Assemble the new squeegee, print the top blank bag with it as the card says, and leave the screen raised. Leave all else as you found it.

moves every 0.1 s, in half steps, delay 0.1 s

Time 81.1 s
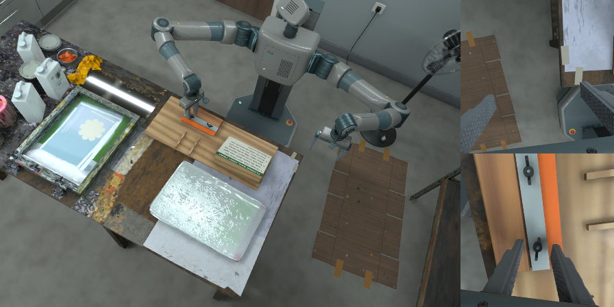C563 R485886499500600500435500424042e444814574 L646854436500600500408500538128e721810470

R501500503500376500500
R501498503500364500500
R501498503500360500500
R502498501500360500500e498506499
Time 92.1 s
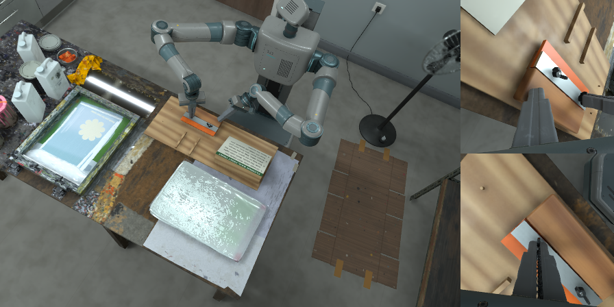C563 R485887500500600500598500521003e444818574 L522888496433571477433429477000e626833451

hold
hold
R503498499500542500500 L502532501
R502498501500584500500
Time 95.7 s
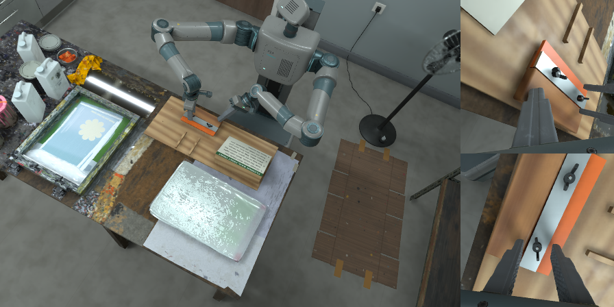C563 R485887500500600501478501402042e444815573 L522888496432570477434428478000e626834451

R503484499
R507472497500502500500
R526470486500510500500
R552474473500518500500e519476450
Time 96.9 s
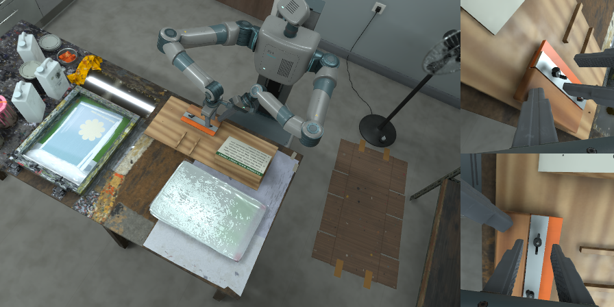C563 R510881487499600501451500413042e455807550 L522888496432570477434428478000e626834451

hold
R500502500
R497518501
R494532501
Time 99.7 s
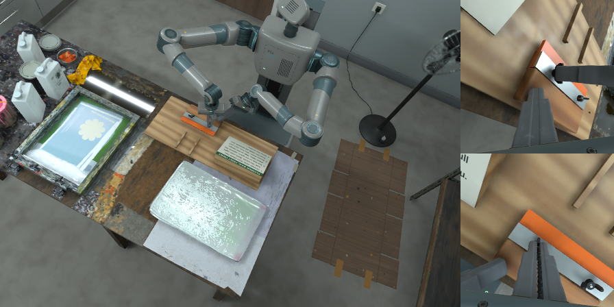C563 R510887487500600500401500515003e455807550 L522888496432570477434428478000e626834451

R501500498500594500500
R501500498500584500500
R501500498500580500500
R501500498500580500500
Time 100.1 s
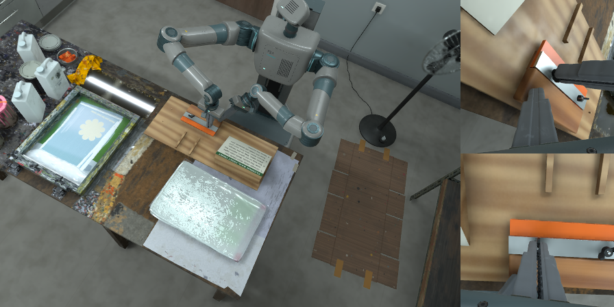C563 R510887487500600500422500562003e456805550 L522888496432570477434428478000e626834451

R501500498500578500500
R501500498500564500500e504490498
R501500498500548500500
R501500498500536500500
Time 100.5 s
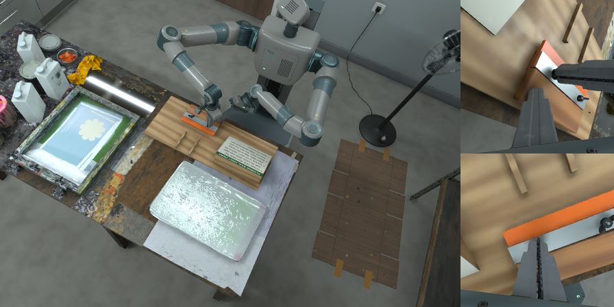C563 R510887487500600501450500587003e456803550 L522888496432570477434428478000e626834451

R501500498500532500500
R501500498500532500500
R501500498498530499500
R501500498498530499500
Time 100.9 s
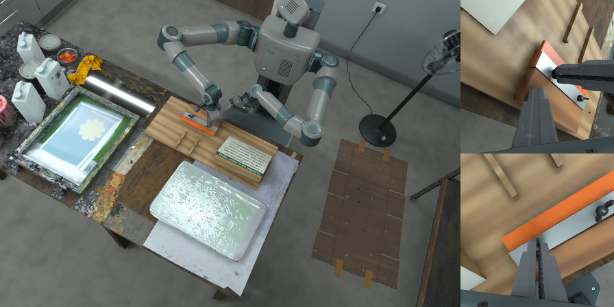C563 R510887487500600501464500593005e456803550 L522888496432570477434428478000e626834451

R501500498498530499500
R501500498500532500500
R501500498500532500500
R501500498500532500500
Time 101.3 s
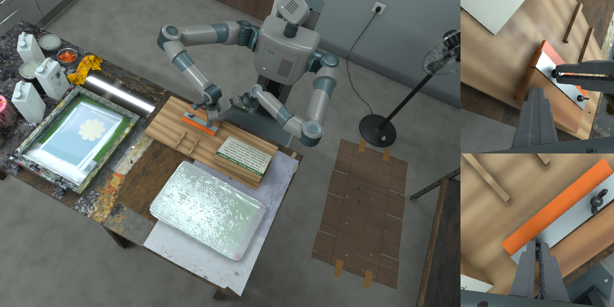C563 R510887487500600500479500598007e456803551 L522888496432570477434428478000e626834451

R501500498500532500500
R501500498500532500500
R501500498500532500500
R501500498500532500500e504490498
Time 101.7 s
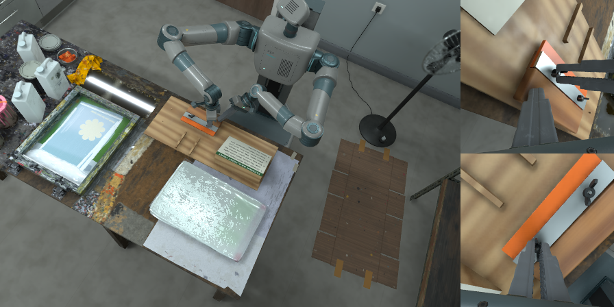C563 R510887487500600501494499600009e456802550 L522888496432570477434428478000e626834451

R501500498500532500500
R501500498498532499500
R501500498498532499500
R500500500500494500500
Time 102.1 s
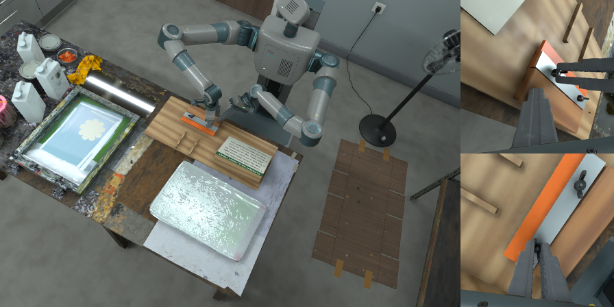C563 R510887487501600500510500600011e457801551 L522888496432570477434428478000e626834451

hold
hold
R500500500500500500500
hold
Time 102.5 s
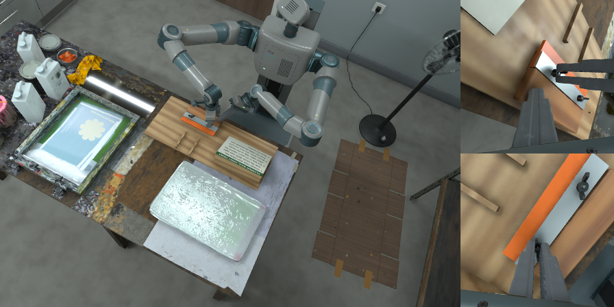C563 R510887487500600501501499600008e457801550 L522888496432570477434428478000e626834451

R500500500500506500534 L504524501
L511512502
R500496500500504500500 L527498499503494492500
R502482501 L562476484505478489500
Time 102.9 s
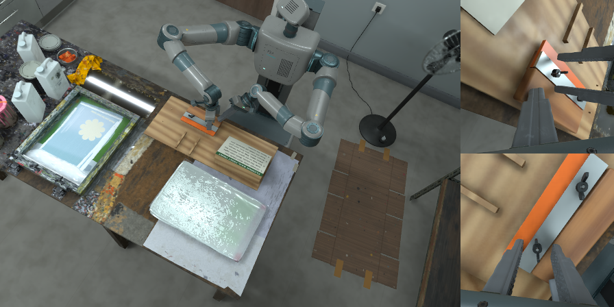C563 R509887487501600501503499600042e457801551 L522888496433571477433429477000e627833451

R504464501 L594458465507460486500
R506446502 L612444453509450487500e535438495
R503436502500492500528 L618450448509446487500e544442492
R503428502500470500500 L622462443511444488500e554454491
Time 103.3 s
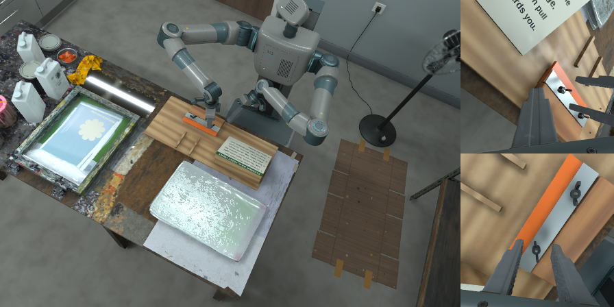C563 R510880487501600500503500600050e457798552 L539880489446577466436436457000e632825450

R508426503500446500500 L625472440512444489540e568470489
R523436501500432500500 L629480438514444490540e580476489
R543452505500426500500 L629482438515444493540e593482488
R563474507501424503500 L629484438515444493540e598482492
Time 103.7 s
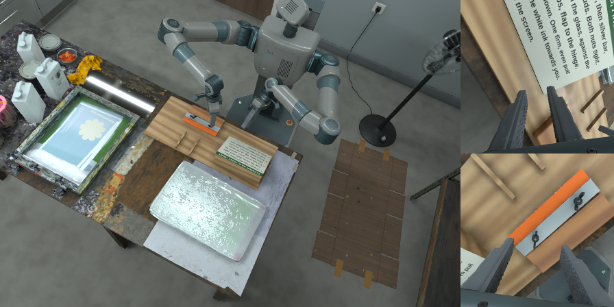C563 R512869487501600501468500595070e459794552 L560876479463582457451443434040e645820448

R576488509500424500500 L628484440515444493500e600484496
R584494509500426500500 L630484441516444491500e604484501
R585496510500426500500 L629486443516444491500e608478506
R585496510500426500500 L626486443516446491500e611460515
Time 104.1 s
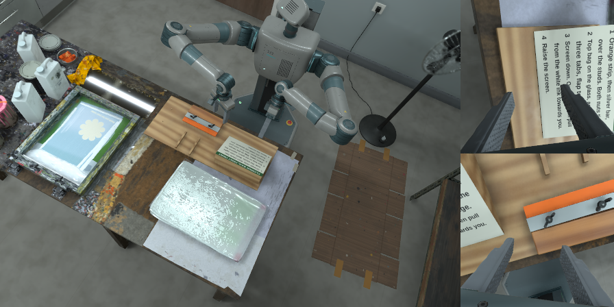C563 R526867488500600501430499571070e463793545 L582874468481588456474452416070e663816448

R585496510500424500500 L626484443515446493500e612464521
R585494510500426500500 L627484446515446493500e612476523
R585496510500426500500 L627484446515446493500
R585496510501426498500 L625484448515446493500e608492530
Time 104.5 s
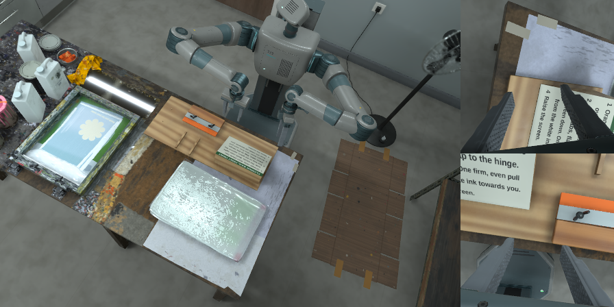C563 R540866490499600500406499533070e470792536 L604871458498592461501461408070e683811452

R584496511501424498500 L624484449514446497500e608482540
R583494510499424497500 L624486456513446502500e615486547
R584494511499426497500 L625488466513446506500
R585496510498426499500 L628492476510446510500
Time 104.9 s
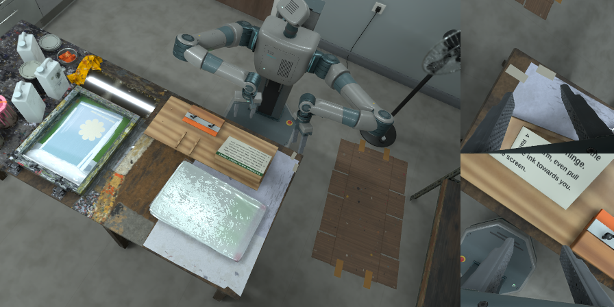C563 R555866491500600500401500488070e479793527 L625869450508595470531469410070e703810460

R585496510500426500500 L630494480509446511500
R584496509500426500500e561506450 L629496481509446511500
R583496510501426498500e562508452 L628496483511446512500
R581496512501426498500 L627496485511446512500
